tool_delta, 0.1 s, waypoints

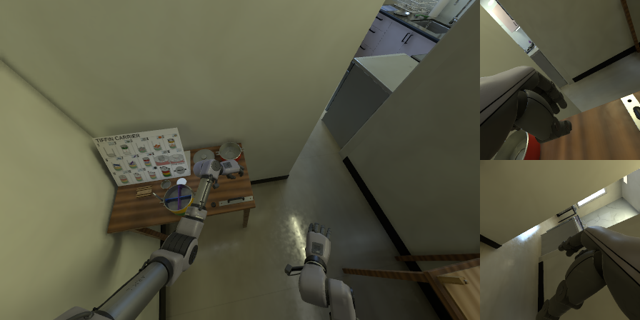R 303 730 73, 45 88 17, 18 -27 95, 96, tips 15 -12 123, 26 105 124, 5 106 125, -16 106 122, -40 102 103. L -15 777 393, 24 97 10, -88 26 -40, 20, tips 15 -29 124, 22 -65 125, 5 -64 125, -11 -40 66, -27 -38 59. Base. Head 12 58. Camera 886, 0 84 54, 100 0 0

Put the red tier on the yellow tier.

R500500500500500500500t500500500 L515466537500499500501t500500500i500500500m500500500r500500500l500500499 B500500500
